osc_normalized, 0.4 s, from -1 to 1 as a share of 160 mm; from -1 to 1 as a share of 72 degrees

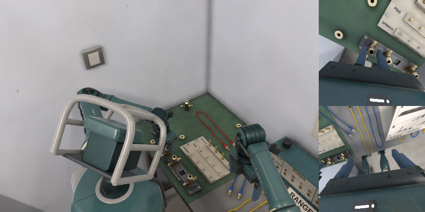R 413 -51 267, 0 0 -100, 0 -100 0, 110. L 324 368 72, 16 7 -98, 40 -92 0, 28. Base. Camera -5 -517 1096, 26 73 -64, 92 -39 -8

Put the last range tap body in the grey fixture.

[0.000, 0.000, 0.000, 0.000, 0.000, 0.000, -1.00, 0.028, 0.031, 0.122, 0.002, -0.002, 0.003, 0.35, 0.000, 0.000, 0.000]
